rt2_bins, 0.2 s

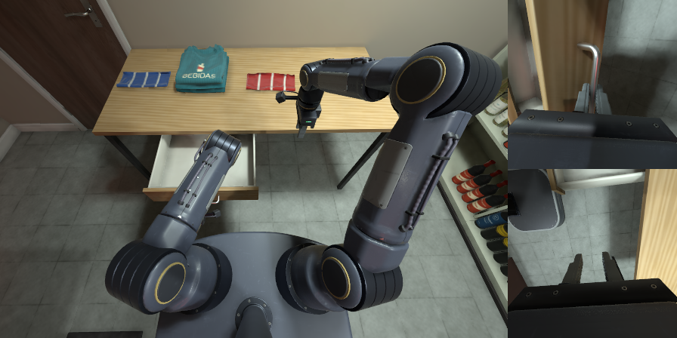R 531 -168 1011, 0 0 -100, 100 0 0, 33. L 372 227 704, 66 1 -75, -75 -1 -66, 10. Base. Head 0 60. Camera 42 -1 1592, 49 0 -87, 0 -100 0

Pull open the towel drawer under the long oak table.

0 128 128 128 128 128 128 177 132 128 129 129 128 128 195 128 128 128 128 128
